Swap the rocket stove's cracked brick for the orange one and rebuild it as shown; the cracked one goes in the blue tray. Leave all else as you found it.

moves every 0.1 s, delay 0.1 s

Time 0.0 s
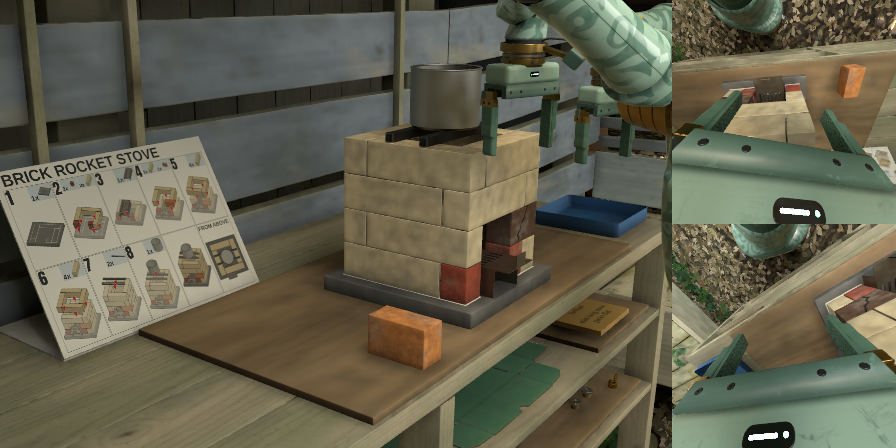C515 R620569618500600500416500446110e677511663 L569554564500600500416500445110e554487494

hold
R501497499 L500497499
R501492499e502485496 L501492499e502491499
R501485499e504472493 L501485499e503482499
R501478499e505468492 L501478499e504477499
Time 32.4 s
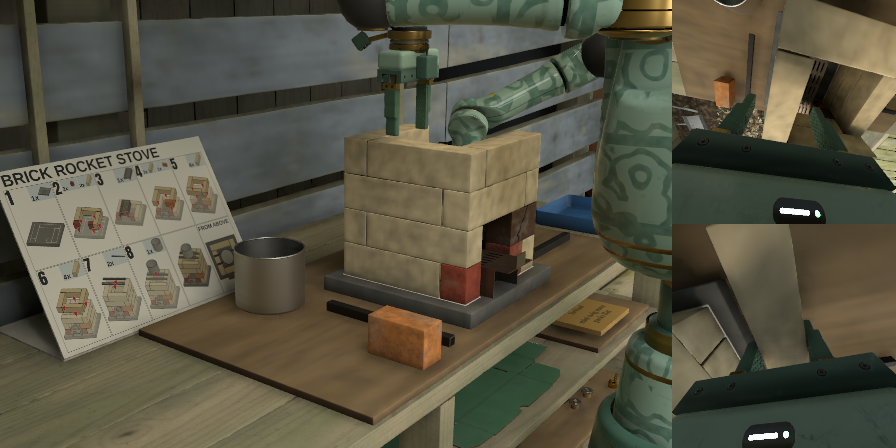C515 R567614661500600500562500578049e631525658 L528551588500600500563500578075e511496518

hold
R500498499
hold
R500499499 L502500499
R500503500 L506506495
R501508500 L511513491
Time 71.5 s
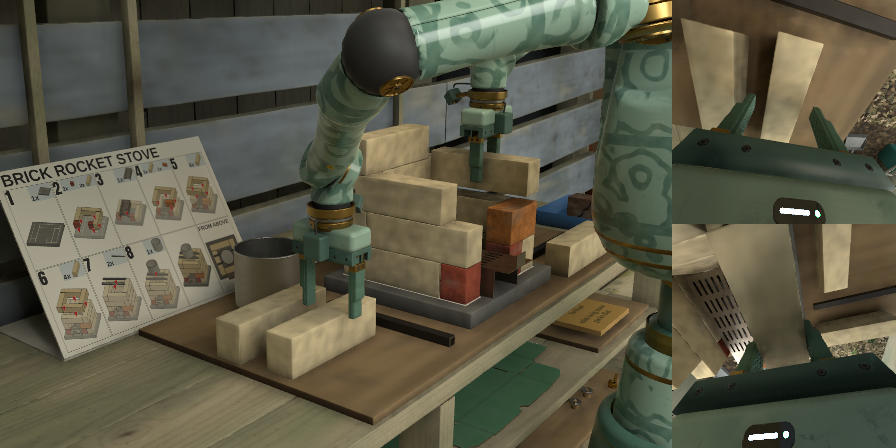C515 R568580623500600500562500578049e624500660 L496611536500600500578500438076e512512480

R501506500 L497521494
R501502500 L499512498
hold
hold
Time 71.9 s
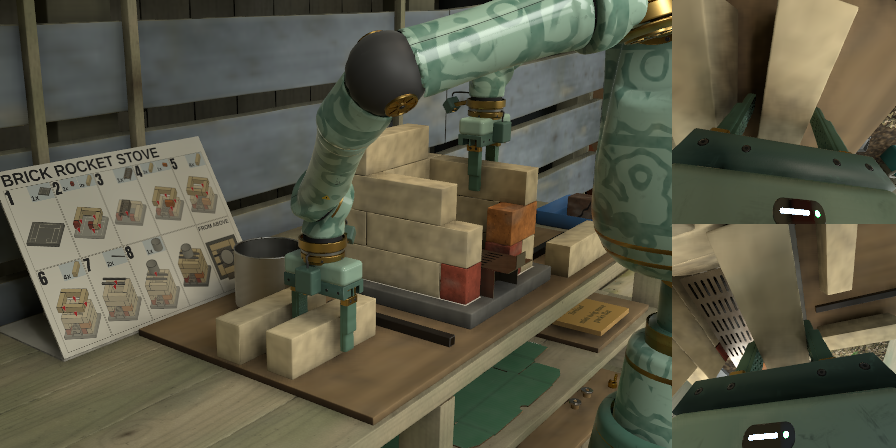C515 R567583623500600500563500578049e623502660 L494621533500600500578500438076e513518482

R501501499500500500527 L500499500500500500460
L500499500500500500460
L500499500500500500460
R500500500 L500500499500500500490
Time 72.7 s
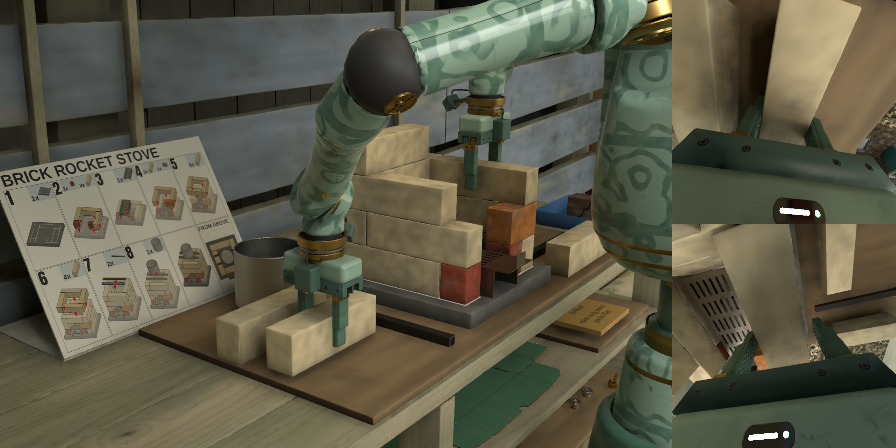C515 R567581623500600500562500578076e623501660 L494618532500600500578500438049e513517481

R502468501 L516454505
R502471506 L522451508
R502478513 L525452510e500477490
R504485524 L527452511e500478493
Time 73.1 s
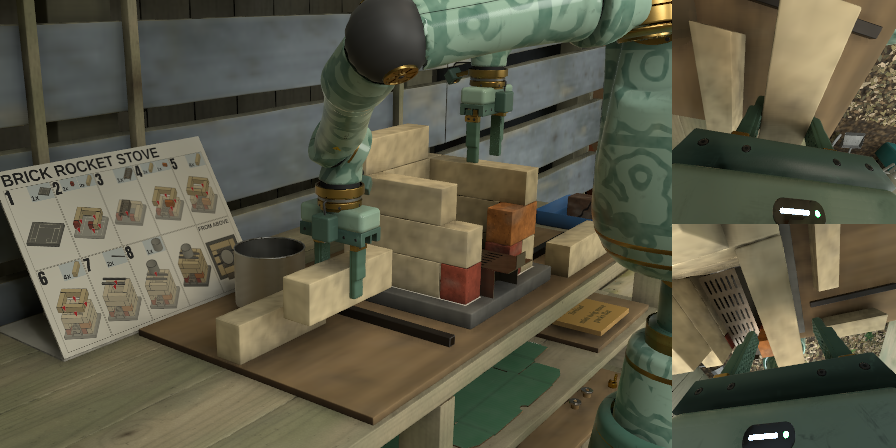C515 R568569625500600500563500578076e626494661 L501599535500600500578500438049e513508475

R506490533 L528452511e500480495
R508496539 L528453510
R507501541 L529453511500500500500
R504508537 L529454512
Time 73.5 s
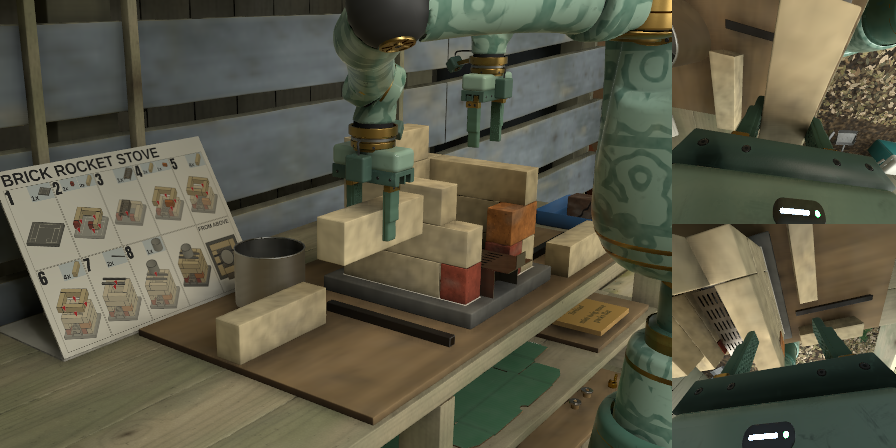C515 R571565640500600500563500578076e634491665 L513579539500600500578500438049e513499472

R501516532 L530456513
R497525527 L532463516
R493531522 L535472520
R489535518 L539485526
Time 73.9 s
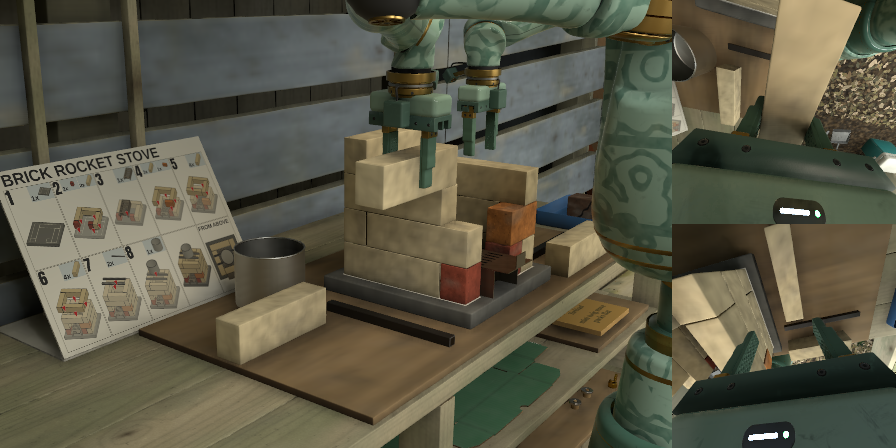C515 R571574653500600500563500578076e638494666 L527562545499600500578501438049e512492475

R487537516 L542496530
R487538516 L543503533
R487538515 L542507534
R487536514 L541510535
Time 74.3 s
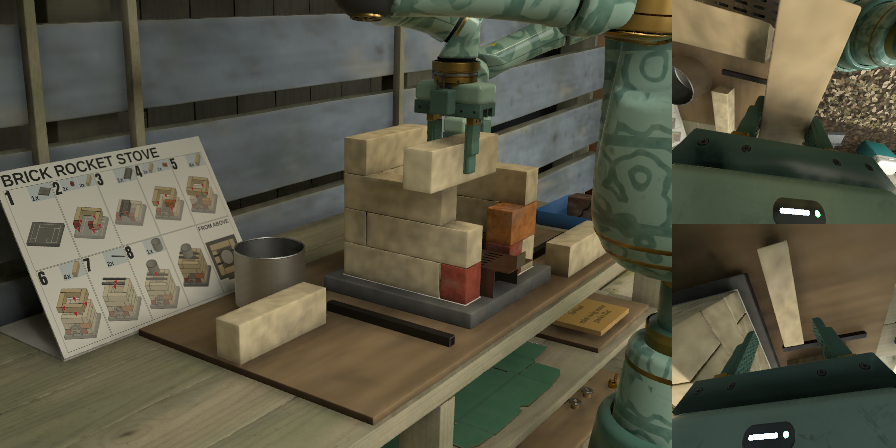C515 R566590661501600500563500578076e632504664 L544561558499600500578501438049e508492495

R487533512 L538513537
R489526509 L531518539
R492519505 L523523538
R495510502 L514523532
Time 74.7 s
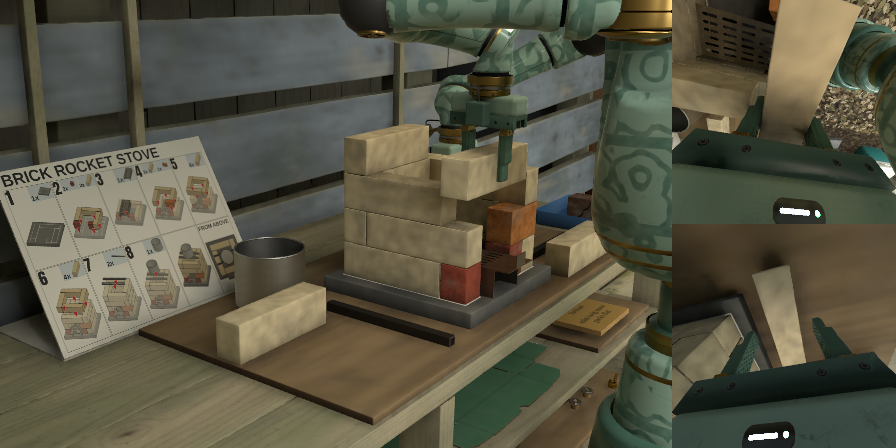C515 R561603666501600500562500578076e625514658 L559569574499600499578500438049e511498520

R498503500500500501500 L507519523
L503511512
L501503504
hold
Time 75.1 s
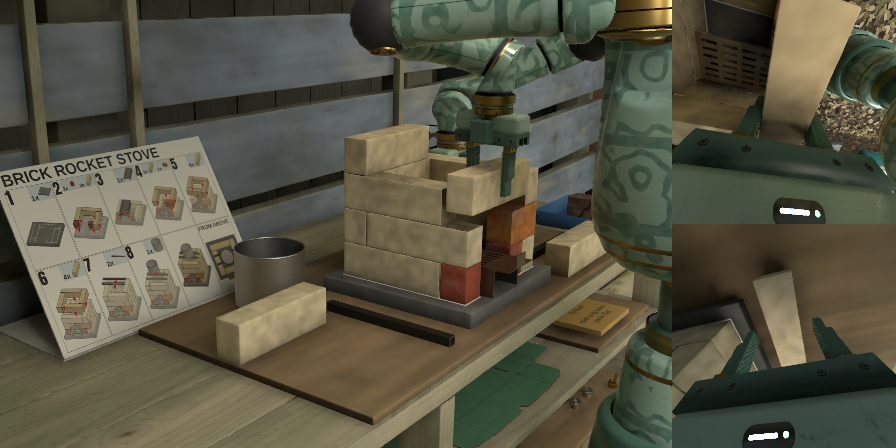C515 R560605667500600500562500578076e623516657 L562576582499600500578500438049e515504530

hold
R506506495 L500501504
R511514491 L499505508
R515523489 L499510507
R515528488500501500500 L499512504
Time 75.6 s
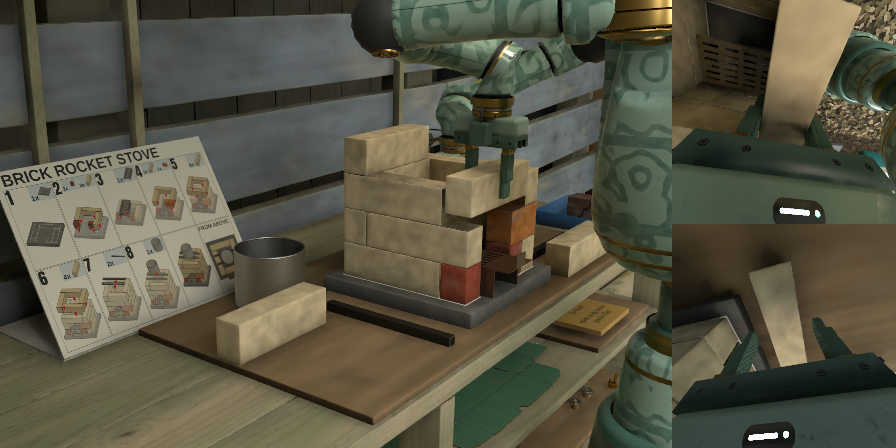C515 R562608665500600500562500578076e625518657 L562577584500600500578500438049e516505531

R511527491 L500510501
R506522495 L500506500
R502512497 L500502500
hold
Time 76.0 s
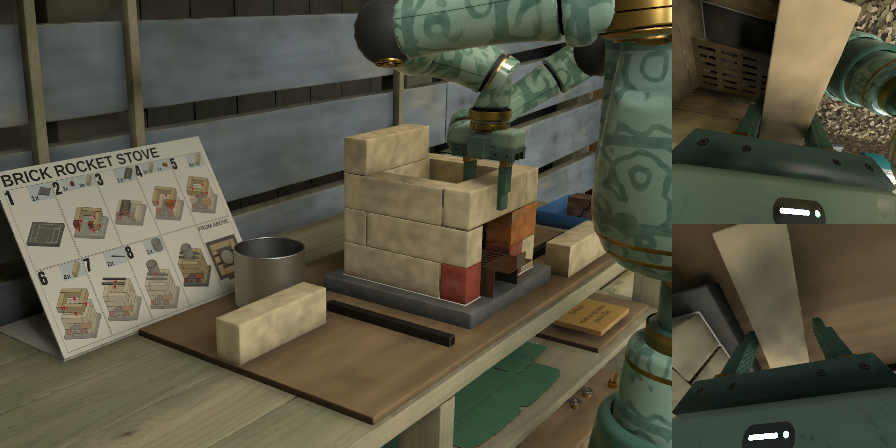C515 R567620661500600500563500578076e626524656 L561583585500600500578500438049e517508532

hold
R501499500500500500460 L501501499500500500527
R501499500500500500460
R500500500500500500460
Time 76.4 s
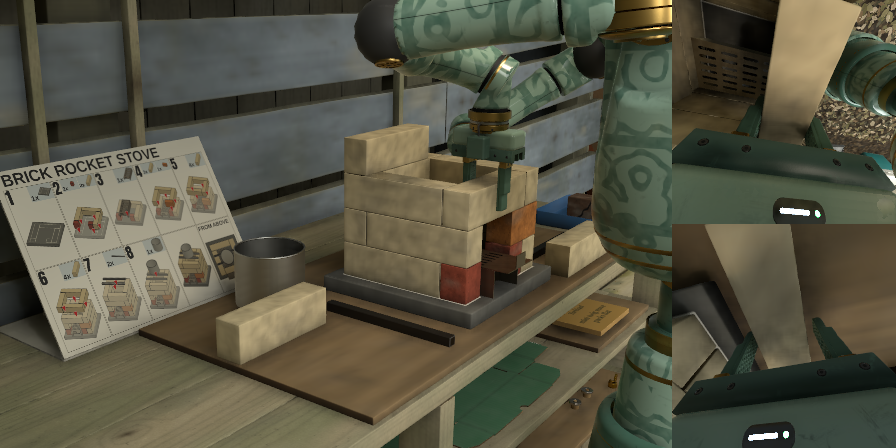C515 R567621661500600500563500578065e626525655 L561583585500600500578500438057e517508532

R500500500500500500490
R500498500500500501490 L500497500
R500492500500500501490 L500487500
R500484500 L500476499
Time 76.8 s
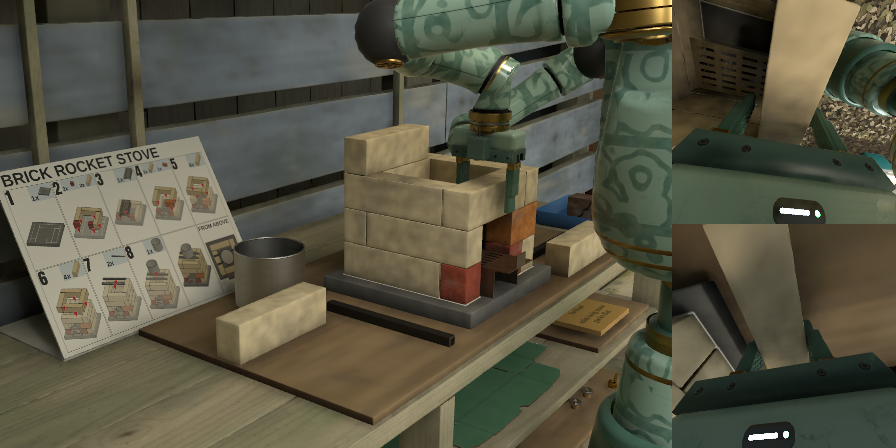C515 R567621661500600500563500578049e626525656 L561583585500600500578500438076e517508532

R502473500 L499468498
R504464500 L495466496
R504459499e508471513 L483471489
R503457497 L470479481
